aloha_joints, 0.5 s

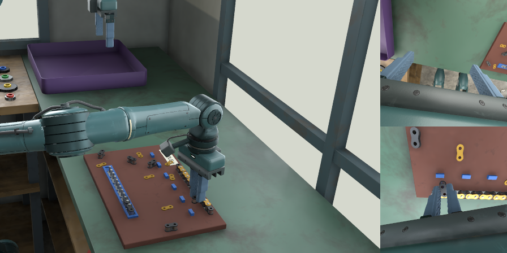R joints 114 40 -123 59 -66 86 -2, 578 -369 60, 0 0 -100, -26 97 0, 13. L joints 140 23 -127 64 -45 100 -150, 508 202 266, 0 0 -100, 0 -100 0, 110. Torso joints 266. Base. Camera 127 -1281 727, 38 82 -44, 92 -39 7
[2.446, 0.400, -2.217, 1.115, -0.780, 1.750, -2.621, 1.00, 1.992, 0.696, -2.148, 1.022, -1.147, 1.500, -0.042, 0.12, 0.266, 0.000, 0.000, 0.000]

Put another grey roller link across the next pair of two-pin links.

[2.446, 0.400, -2.218, 1.115, -0.780, 1.749, -2.621, 1.00, 2.136, 0.900, -2.097, 1.600, -1.226, 1.500, -0.459, 0.00, 0.266, 0.000, 0.000, 0.000]
